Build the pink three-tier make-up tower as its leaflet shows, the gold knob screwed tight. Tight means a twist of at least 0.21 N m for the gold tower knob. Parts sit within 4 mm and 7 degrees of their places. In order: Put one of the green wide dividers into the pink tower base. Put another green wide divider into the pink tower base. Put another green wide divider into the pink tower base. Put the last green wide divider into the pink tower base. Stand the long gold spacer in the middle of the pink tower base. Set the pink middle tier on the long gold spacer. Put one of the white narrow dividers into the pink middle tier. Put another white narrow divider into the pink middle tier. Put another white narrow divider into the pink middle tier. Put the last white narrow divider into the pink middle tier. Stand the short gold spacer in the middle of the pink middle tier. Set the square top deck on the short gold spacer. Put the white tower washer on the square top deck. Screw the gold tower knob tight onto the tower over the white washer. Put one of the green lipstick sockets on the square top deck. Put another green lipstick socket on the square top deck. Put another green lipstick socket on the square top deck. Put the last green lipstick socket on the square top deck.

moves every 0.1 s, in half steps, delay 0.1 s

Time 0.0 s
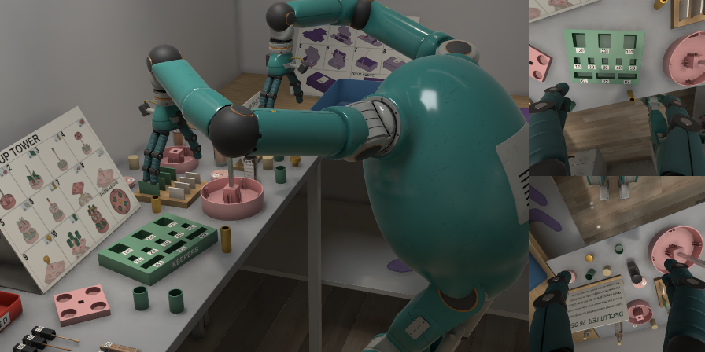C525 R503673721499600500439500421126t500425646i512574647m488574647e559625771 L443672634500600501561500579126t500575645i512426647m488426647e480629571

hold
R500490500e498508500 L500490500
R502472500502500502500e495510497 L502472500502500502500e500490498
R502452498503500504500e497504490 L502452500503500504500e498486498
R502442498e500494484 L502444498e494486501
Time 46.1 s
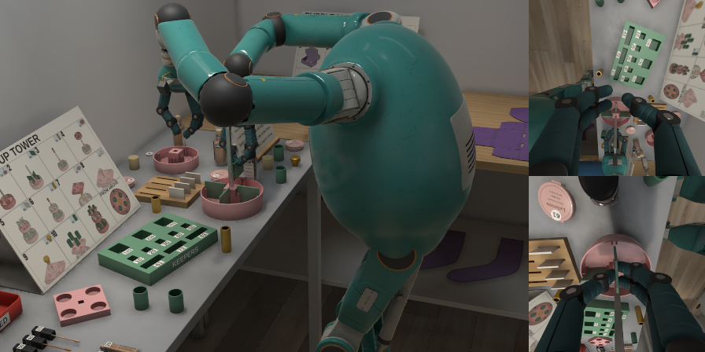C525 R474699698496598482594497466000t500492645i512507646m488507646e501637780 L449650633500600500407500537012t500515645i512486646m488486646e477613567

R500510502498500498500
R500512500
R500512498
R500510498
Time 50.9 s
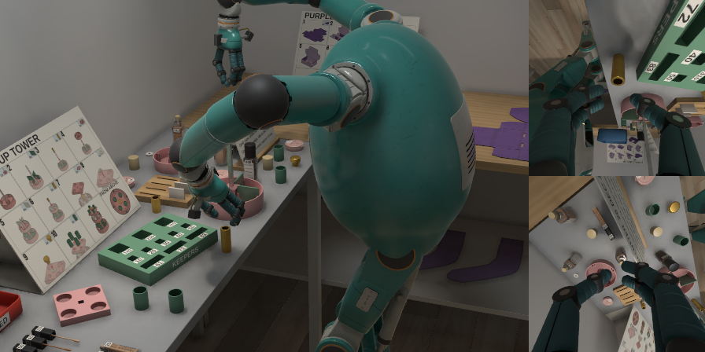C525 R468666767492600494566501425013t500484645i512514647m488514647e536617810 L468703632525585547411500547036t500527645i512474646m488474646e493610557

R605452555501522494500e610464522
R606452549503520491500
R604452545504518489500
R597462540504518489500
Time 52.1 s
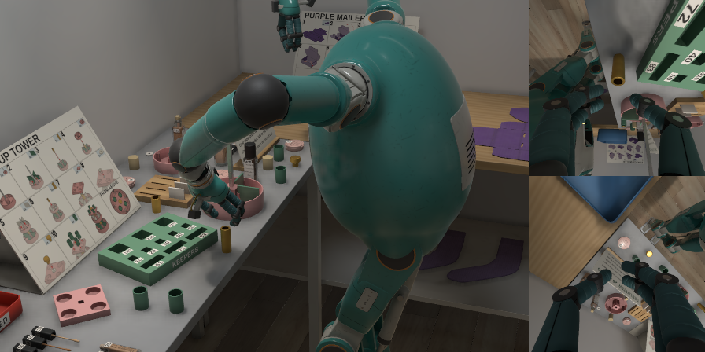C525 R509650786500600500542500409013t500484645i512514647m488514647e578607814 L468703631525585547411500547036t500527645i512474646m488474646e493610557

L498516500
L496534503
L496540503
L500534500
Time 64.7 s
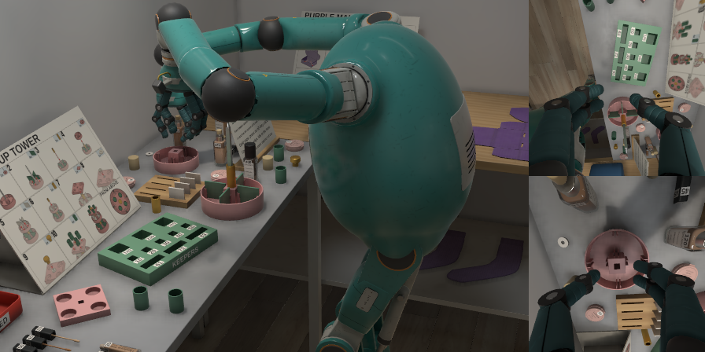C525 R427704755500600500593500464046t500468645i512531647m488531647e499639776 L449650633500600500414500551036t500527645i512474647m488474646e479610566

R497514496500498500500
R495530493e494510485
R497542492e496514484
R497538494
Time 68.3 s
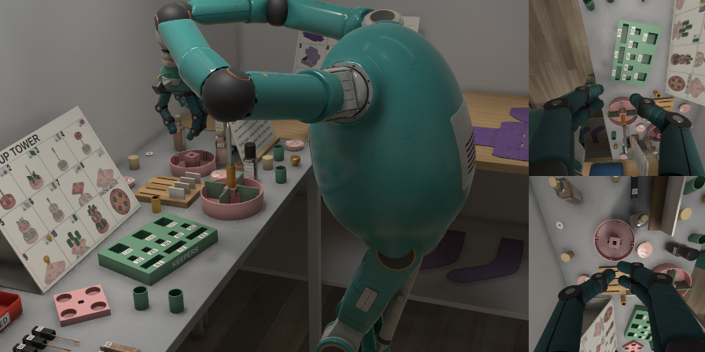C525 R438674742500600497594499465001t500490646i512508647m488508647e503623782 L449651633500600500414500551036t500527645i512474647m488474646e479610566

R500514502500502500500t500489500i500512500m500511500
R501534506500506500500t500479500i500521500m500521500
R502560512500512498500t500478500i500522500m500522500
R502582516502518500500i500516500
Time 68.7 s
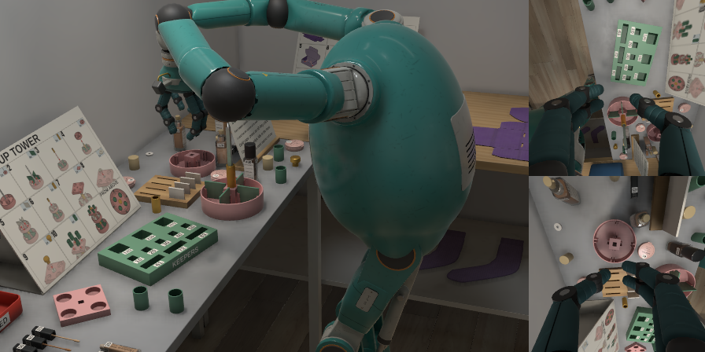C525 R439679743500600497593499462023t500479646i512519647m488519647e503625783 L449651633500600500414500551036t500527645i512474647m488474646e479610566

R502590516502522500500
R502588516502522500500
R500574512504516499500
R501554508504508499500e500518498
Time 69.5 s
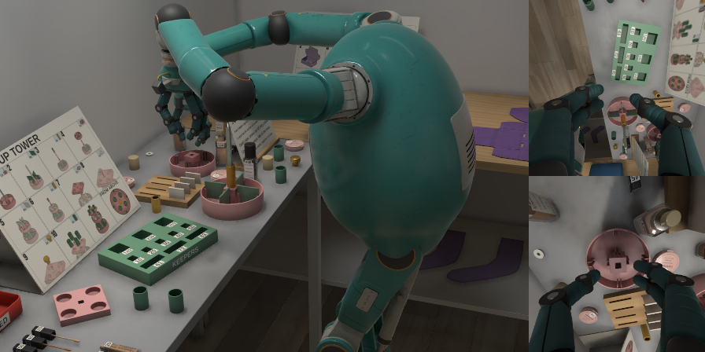C525 R439703747499600500584500446046t500468646i512531647m488531647e504637785 L449651633500600500414500551036t500527645i512474647m488474646e479610566

hold
R499516496500500498500
R497532492
R497540492502498498500
R497538496
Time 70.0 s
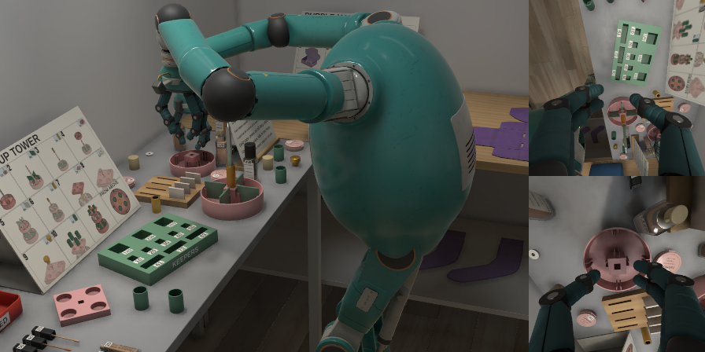C525 R439706746500600500584500446046t500468646i512531647m488531647e503639783 L449651633500600500414500551036t500527645i512474647m488474646e479610566

R499534496
R500528500
R500516500
R500506500
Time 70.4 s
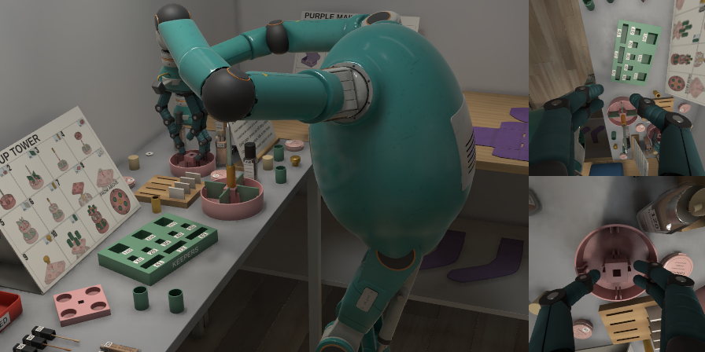C525 R439714745501600500585499447046t500468646i512531647m488531647e503643781 L449651633500600500414500551036t500527645i512474647m488474646e479610566

hold
hold
Rt500505500i500495500m500495500
hold
Rt500505500i500494500m500495500
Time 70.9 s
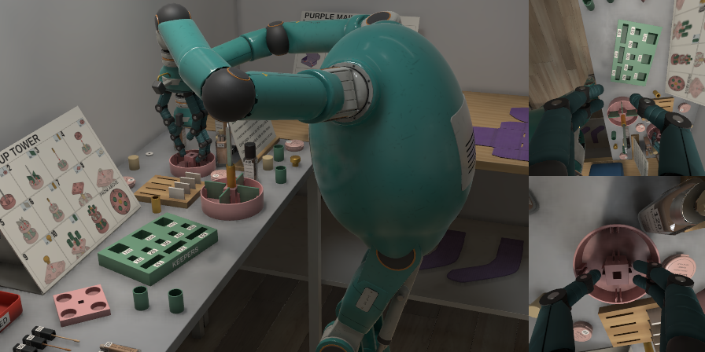C525 R439715745501600500585500447042t500470646i512529647m488529647e503644781 L449651633500600500414500551036t500527645i512474647m488474646e479610566

Rt500506500i500494500m500495500
Rt500505500i500494500m500495500
Rt500505500i500494500m500495500
Rt500506500i500499500m500495500
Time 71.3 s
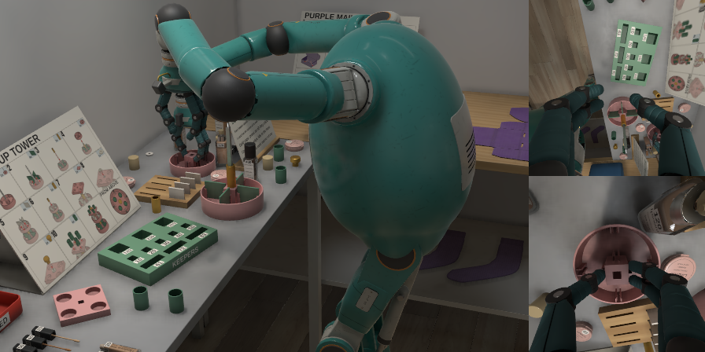C525 R439715745501600500585500447031t500476646i512523647m488524647e503644781 L449651633500600500414500551036t500527645i512474647m488474646e479610566

Rt500502499i500498499m500499499
Rt500511496i500491497m500493498
Rt500520492i500483494m500485495
Rt500526488i500479492m500480493
hold
R500486500i500479493m500480493
R500466498i500479492
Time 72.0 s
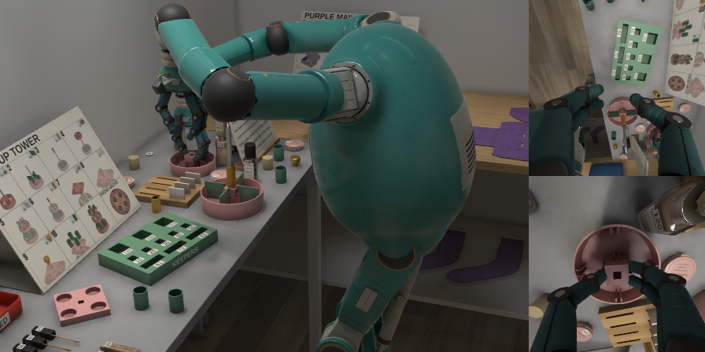C525 R439715746501600500585499447026t500479645i512522646m488522646e503644781 L449651633500600500414500551036t500527645i512474647m488474646e479610566

R495438495
R490414487
R489398479498500500500e488444490
R492390471498498500500e487440484
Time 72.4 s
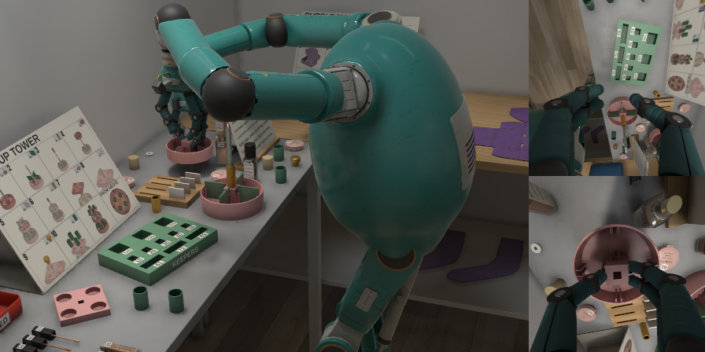C525 R437700744501600500585500447026t500479645i512522646m488522646e502638781 L449651633500600500414500551036t500527645i512474647m488474646e479610566

R500390462498498498500e489442481
R511396450498496498500e491446477
R523404440498496498500e491452477
R534408430500496498500e492452475
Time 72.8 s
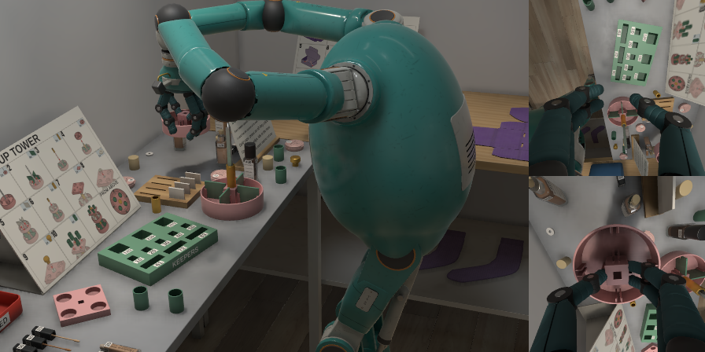C525 R438678735501600499586498449026t500479645i512522646m488522646e500626778 L449651633500600500414500551036t500527645i512474647m488474646e479610566

R543420425501494496500e490456471
R547424422503492495500e489454465
R553428421506492497500e490456461
R557432421506494499500e496446460
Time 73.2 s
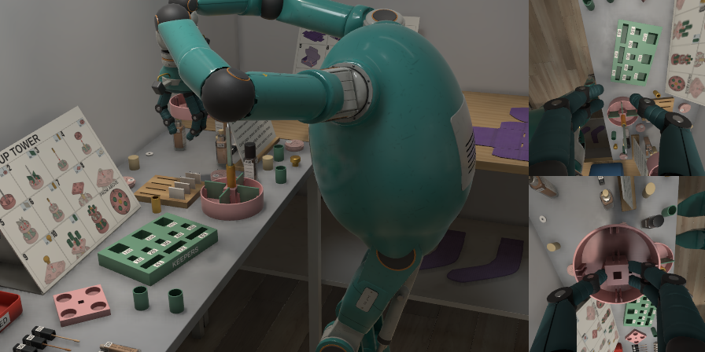C525 R448660718503600500588497453026t500479645i512522646m488522646e498616772 L449651633500600500414500551036t500527645i512474647m488474646e478610566

R562442418502492500500e503438463
R566456417498492502500e503450469
R562476418497492505500e500472472
R555504419496490503500e493492469
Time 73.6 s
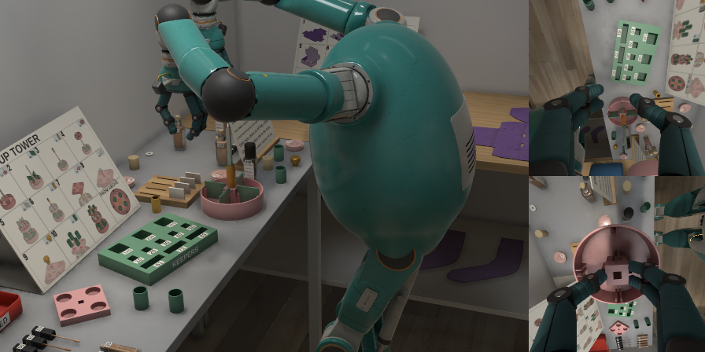C525 R461649701502600502591499458026t500479645i512522646m488522646e498604764 L449651633500600500414500551036t500527645i512474647m488474646e479610566

R540522431496492501500
R523528452498494500500
R510520472 L500500500
R504510487
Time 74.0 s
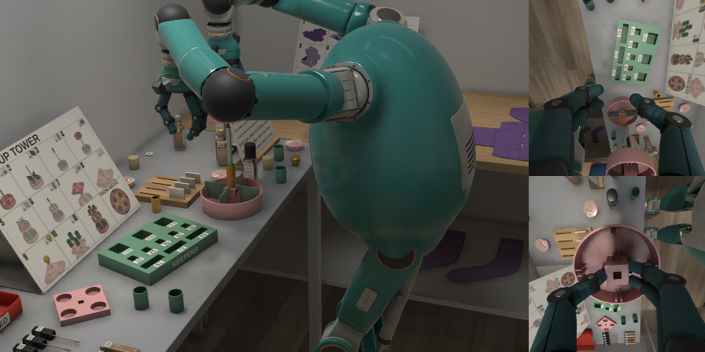C525 R469653688500600501593500463026t500479645i512522646m488522646e496604758 L449651633500600500414500551036t500527645i512474647m488474646e479610566

R501504494
hold
R500500500
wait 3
R500502500500498498500
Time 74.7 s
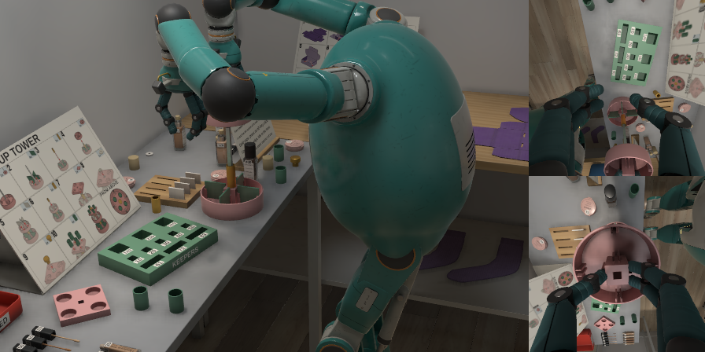C525 R469654687500600500593500463026t500479645i512522646m488522646e495605756 L449651633500600500414500551036t500527645i512474647m488474646e479610566

R500506500
R500510500500496498500
R500510500502496498500
R500510500
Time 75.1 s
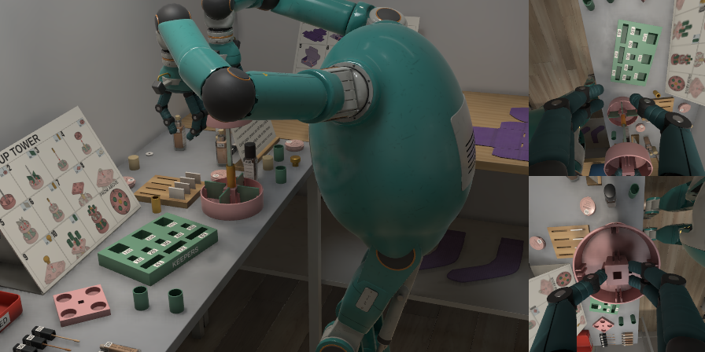C525 R469656687502600500593499464026t500479645i512522646m488522646e495606756 L449651633500600500414500551036t500527645i512474647m488474646e479610566

R500510500500498498500
R502512500
R502510500
R500510500
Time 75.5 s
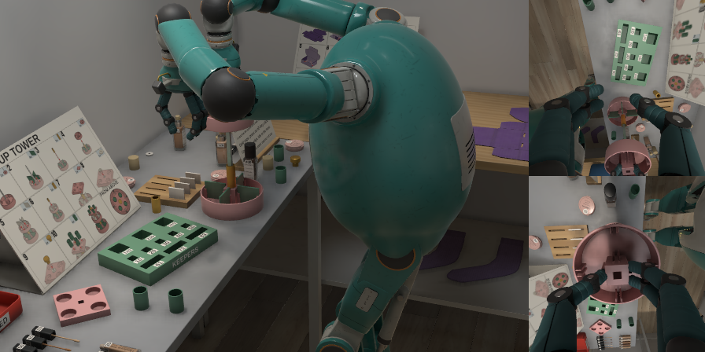C525 R469658687503600500594497466026t500479645i512522646m488522646e495608756 L449651633500600500414500551036t500527645i512474647m488474646e479610566

R500510500
R500510500
R500508500
R500508500
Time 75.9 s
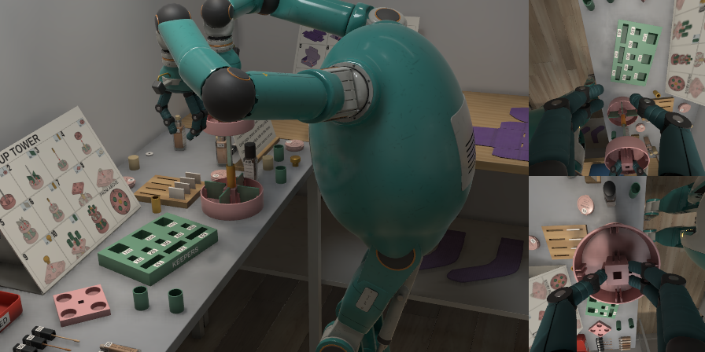C525 R469660687503600500594497466026t500479645i512522646m488522646e494609757 L449651633500600500414500551036t500527645i512474647m488474646e479610566

R500508500
R500510500
R500508500
R500504500
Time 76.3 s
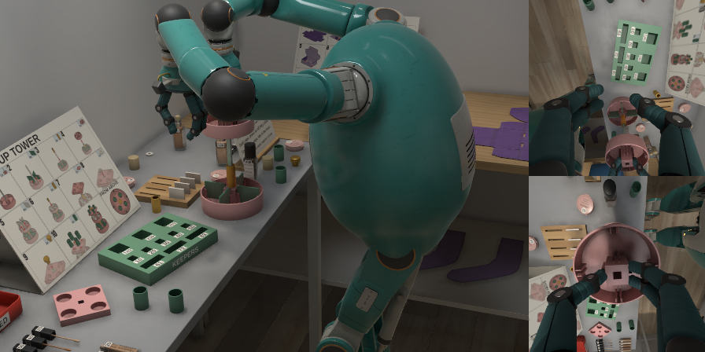C525 R469662687503600500594497466026t500479645i512522646m488522646e494610757 L449651633500600500414500551036t500527645i512474647m488474646e479610566

hold
hold
R500518500
R500538500
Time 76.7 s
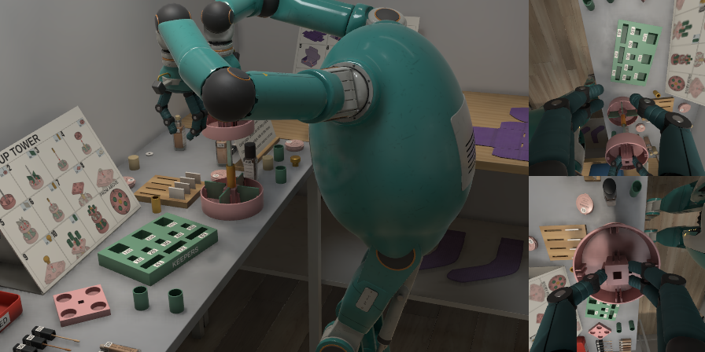C525 R469663687503600500594497466026t500479645i512522646m488522646e494611757 L449651633500600500414500551036t500527645i512474647m488474646e479610566

R500550502
R500554502t500524490m500479492e496522503
R500556500
R502554500
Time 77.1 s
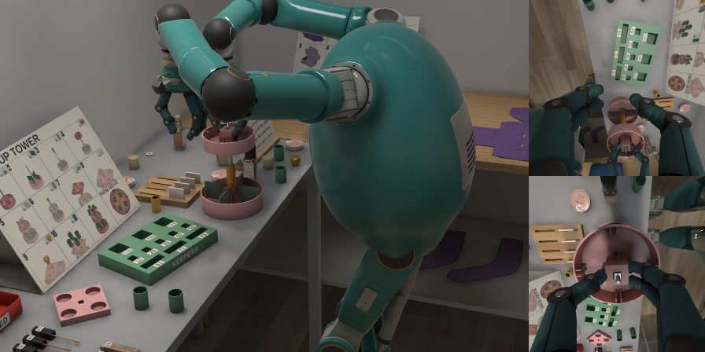C525 R469674687503600501594497466026t500479645i512522646m488522646e493616758 L449651633500600500414500551036t500527645i512474647m488474646e479610566

R500552502
R500544500
R500530500
R500518500
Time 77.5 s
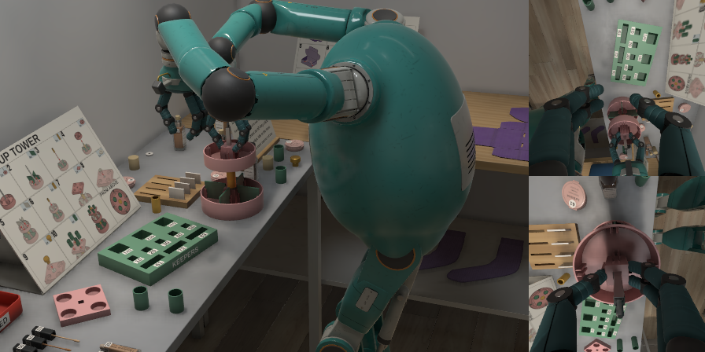C525 R469685687503600500594497466026t500479645i512522646m488522646e492622758 L449651633500600500414500551036t500527645i512474647m488474646e479610566

hold
hold
hold
R500502500t500512496i500489497m500489497 L497512519500508498500t500492501i500509500m500507501
Rt500499500i500499500m500499500 L493526537500516498500t500489501i500512500m500511501
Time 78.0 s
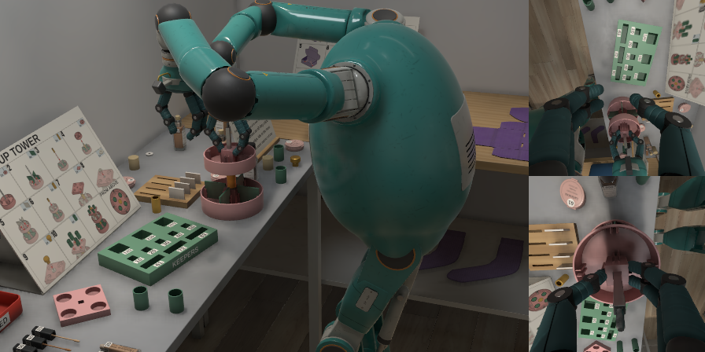C525 R469686687503600500594497466026t500479645i512522646m488522646e492623758 L449651633500600500414500551036t500527645i512474647m488474646e479610566

Rt500499500i500501500m500501500 L488544556501532496500t500490500i500508499m500511500
Rt500498500i500503500m500503500 L486558571501548496500t500494498i500506498m500505498
Rt500497500i500504500m500504500 L482570580501556496500t500498500i500503500m500503500
Rt500492500i500508500m500508500 L478572584502558500500t500494498i500504499m500504499
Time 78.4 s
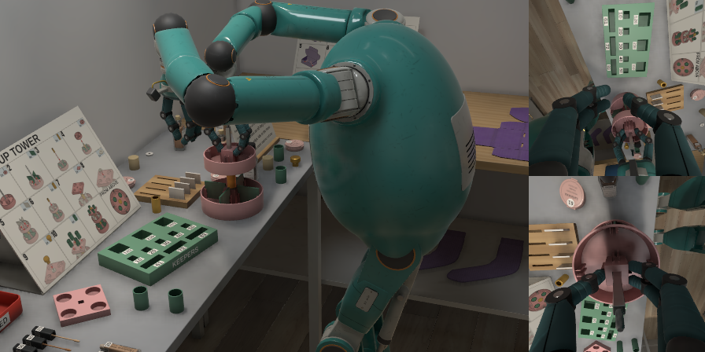C525 R469686687503600500594497466030t500476645i512523647m488523647e492623758 L447659644503600500428502569016t500516645i512484646m488484646e468616574

Rt500492500 L478572584502558502500t500489496i500508498m500508498
R500494500m500505500 L478574584502558502500t500500501i500500501m500501500
R500476500t500498500 L480576582502558502500t500504502i500498501
R500454500 L480578580501558504500
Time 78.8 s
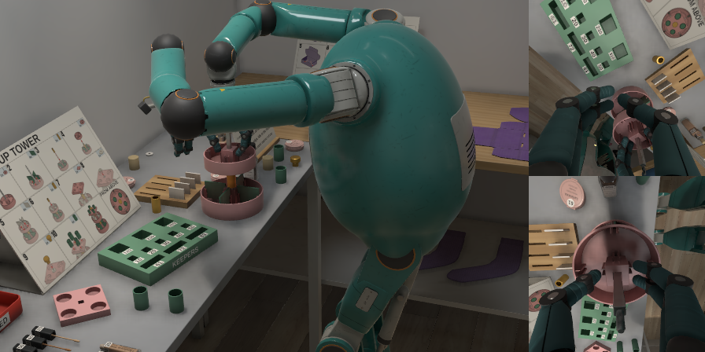C525 R469686687503600500594497466045t500468645i512531647m488531647e492623758 L442675662503600500464502593003t500509643i512489645m488489645e455628590

R500438500 L480578580500560502500
R500432500e506458497 L479578578500560500500t500501500
R500430500e507454495 L479574576501558496500
R503430504 L478566568501550494500
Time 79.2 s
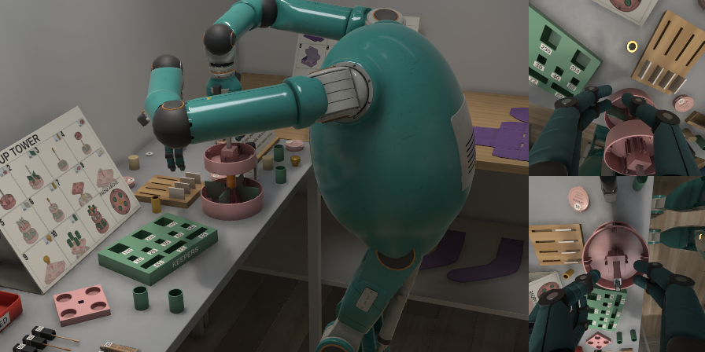C525 R469676687503600500594498466046t500468645i512531647m488531647e493616758 L438690677503600498501502600012t500515646i512486647m488486646e449639607

R509434519502504500500 L482548553501536494500
R520442539502510498500 L487532536501520496500
R533462574502516498500 L494516517502510498500
R544482603500520498500 L499506506
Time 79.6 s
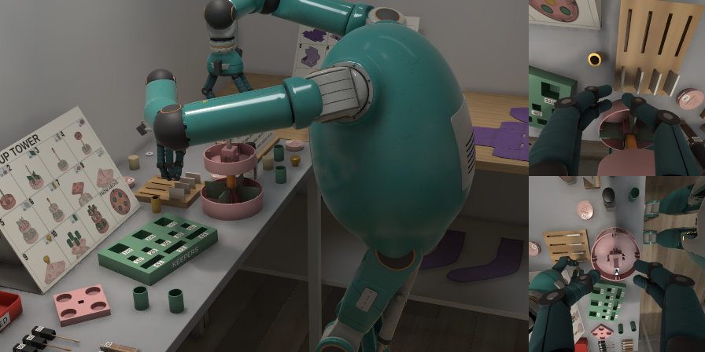C525 R471660691503600501593497463046t500468645i512531647m488531647e496608761 L434703691507600497534500594013t500515646i512485647m488486646e447645620

R548496618500524498500e560496614 L500502502
R546498620498526500500
R545496623496526503500
R545492623496524503500
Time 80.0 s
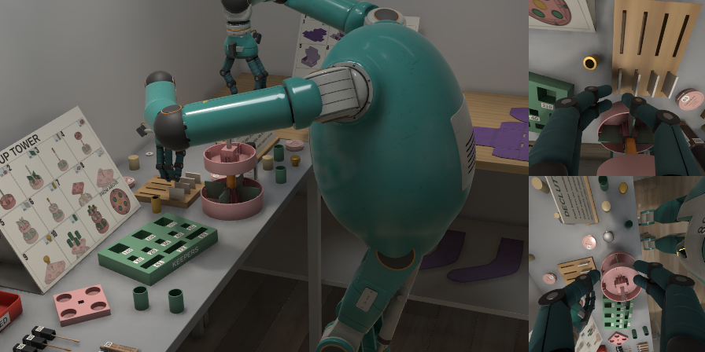C525 R481658715503600499585497447046t500468645i512531647m488531647e508608784 L434704692507600498535500594013t500515646i512485647m488486646e447646620

R547490622496524503500e614500596
R546488620496526503500e624498585
R548488620498526502500e630498570
R550488620502526500500e629498553
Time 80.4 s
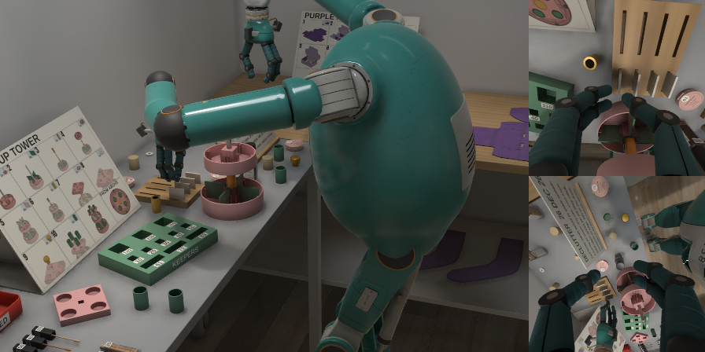C525 R490656741500600495574497433046t500468645i512531647m488531647e532608805 L434704692507600498535500594013t500515646i512485647m488486646e447646620

R550486618504528499500e627496538
R550486616504530497500e623494524
R547484612504532497500
R544482605506530497500
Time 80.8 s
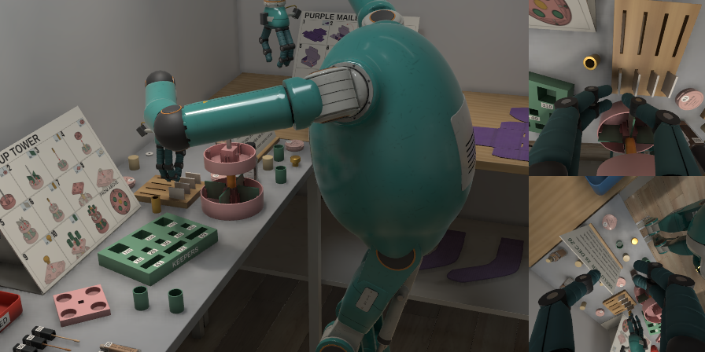C525 R500653764499600496561498420046t500468645i512531647m488531647e560608814 L434704692507600498535500594013t500515646i512485647m488486646e447646620

R535488584506524497500
R523496559504516497500
R511498531
R501500510
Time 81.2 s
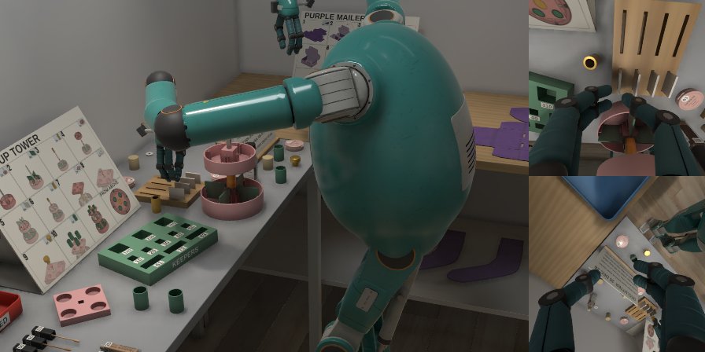C525 R509650785500600499543499410046t500468645i512531647m488531647e577607814 L434704692507600498535500594013t500515646i512485647m488486646e447646620

hold
hold
L499514504
L497528509500502502500
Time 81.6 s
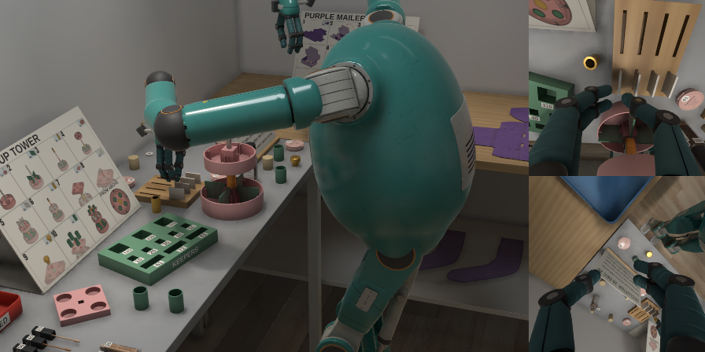C525 R509650786500600500542500409046t500468645i512531647m488531647e577607814 L434704692507600498535500594013t500515646i512485647m488486646e447646620

L499538506
L499536504
L500532502
L500526500
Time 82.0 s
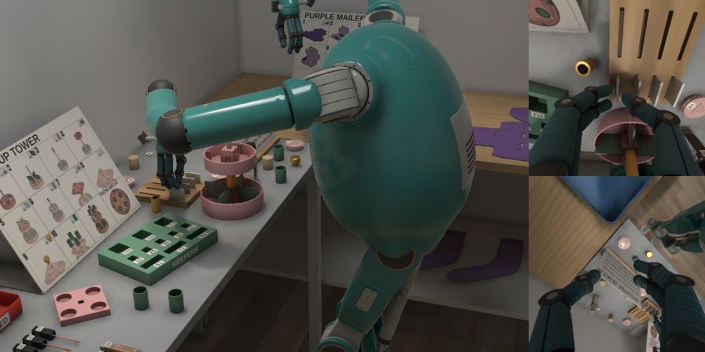C525 R509650786500600500542500409046t500468645i512531647m488531647e577607814 L433711693506600498536500593013t500515646i512485647m488486646e448649622

L500516500
hold
L500500500
hold
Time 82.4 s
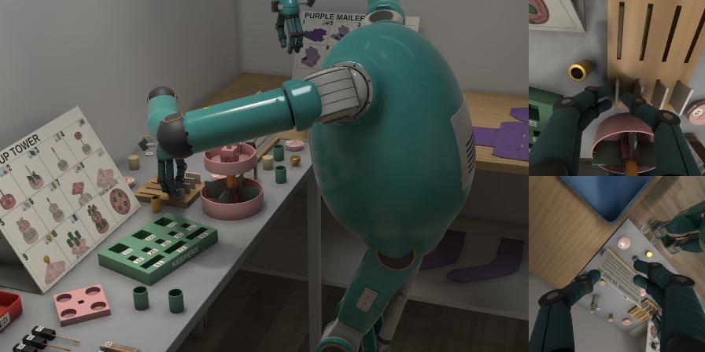C525 R509650786500600500542500409046t500468645i512531647m488531647e577607814 L433714693506600498536500593013t500515646i512485647m488486646e448651622

Lt500496500i500504500m500503500
Lt500495500i500505500m500504500
Lt500495500m500504500
Lt500495500i500505500m500504500
Lt500495500i500505500m500504500
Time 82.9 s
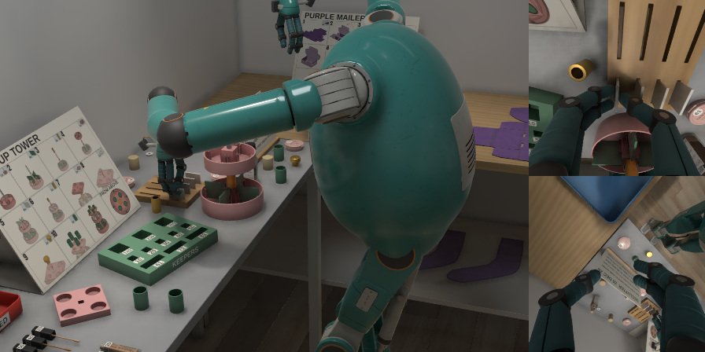C525 R509650786500600500542500409046t500468645i512531647m488531647e577607814 L433714693506600498536500593004t500511646i512490647m488489646e448651622

Lt500495500i500505500m500504500
Lt500496498i500504499m500503499
Lt500486492i500511494m500510495
Lt500477486i500518490m500517491
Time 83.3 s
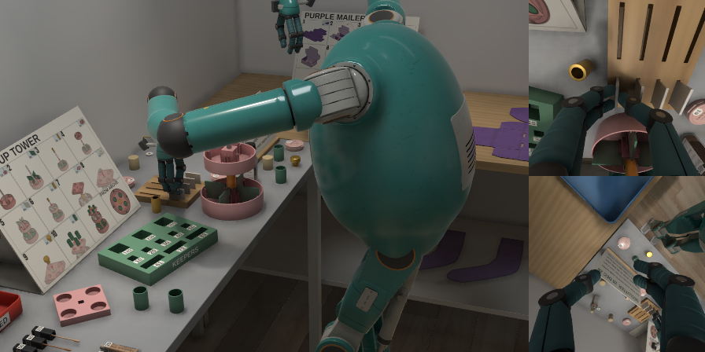C525 R509650786500600500542500409046t500468645i512531647m488531647e577607814 L433714693506600498536500593001t500509646i512491647m488491647e448651622

Lt500475484i500520489m500519490
L500496500t500476485
L500478500
L500458500
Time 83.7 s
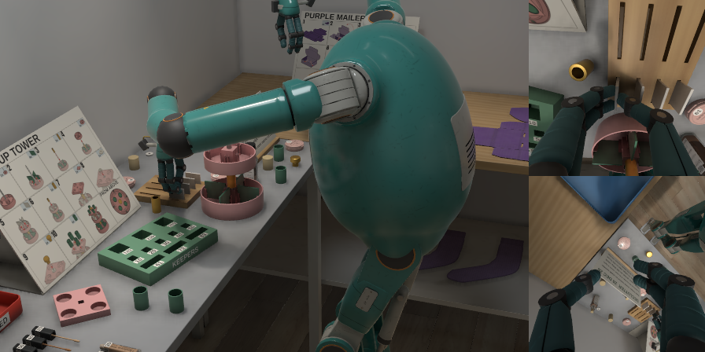C525 R509650786500600500542500409046t500468645i512531647m488531647e577607814 L433713693506600498536500593000t500507645i512492646m488492646e448651622

L500440500t500477486
L502428500
L508412497
L517398493
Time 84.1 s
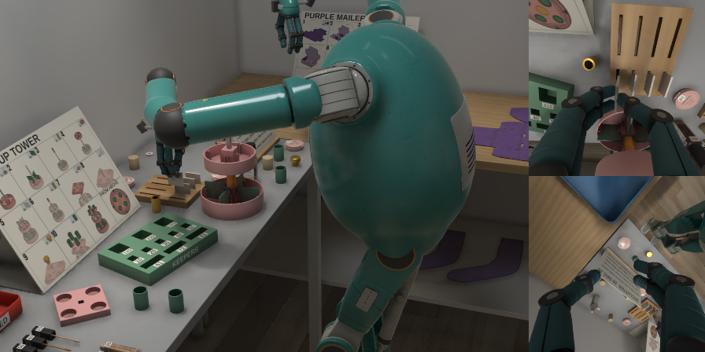C525 R509650786500600500542500409046t500468645i512531647m488531647e577607814 L434700693506600498536500593000t500507645i512492646m488492646e447645621

L530392487503500504500
L546396483503500506500
L556414483499500506500e500444484
L561434491495500505500e501434496
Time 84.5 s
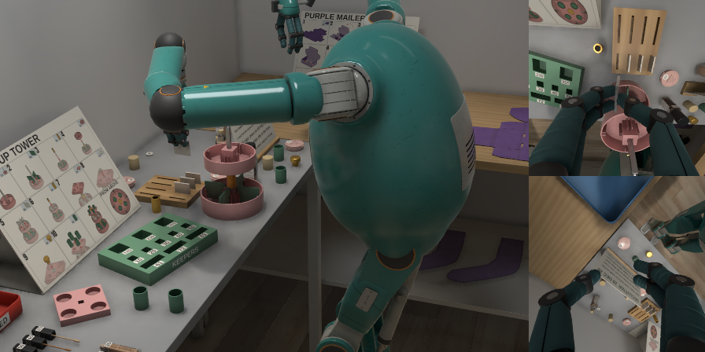C525 R509650786500600500542500409046t500468645i512531647m488531647e577607814 L442678690503600499536500593000t500507645i512492646m488492646e446634617

L568460508496500499500e500454514
L568480524499498492500e498482527
L558506520500498490500e497504523
L540514508501500494500
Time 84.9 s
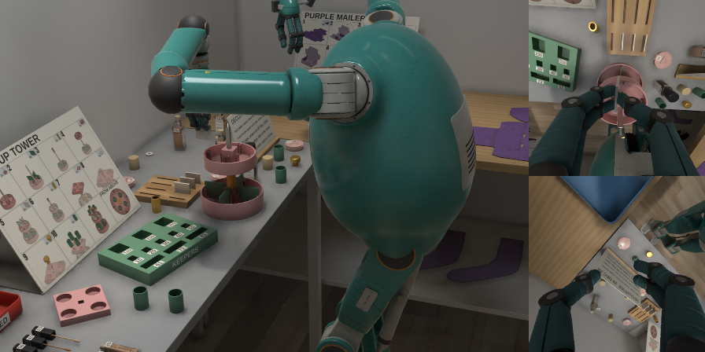C525 R509651786500600500542500409046t500468645i512531647m488531647e577607814 L456670692504600497536501593000t500507645i512492646m488492646e446625619

L522514501
L510508500500500498500
L504502501
hold
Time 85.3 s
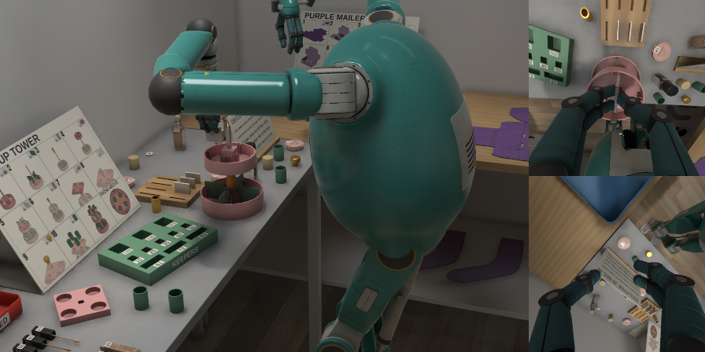C525 R509650786500600500542500409046t500468645i512531647m488531647e577607814 L460673692506600498536500593000t500507645i512492646m488492646e446626621

hold
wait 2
L500502498498500500500
L498502498496498501500
L498502498496498501500
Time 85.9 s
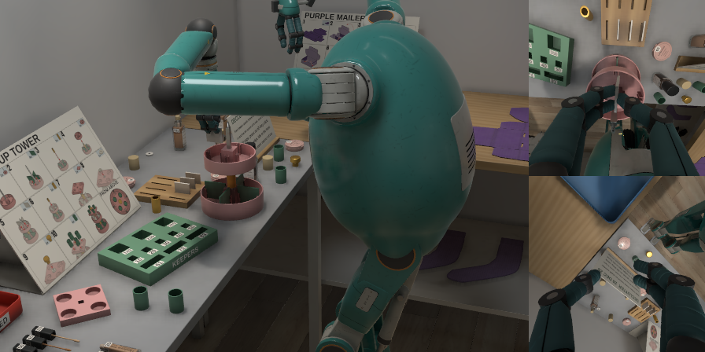C525 R509650786500600500542500409046t500468645i512531647m488531647e577607814 L460673692506600496535501594000t500507645i512492646m488492646e446626621

L500504500494498501500
L500504500494498501500
L500504500494498501500
L500506498
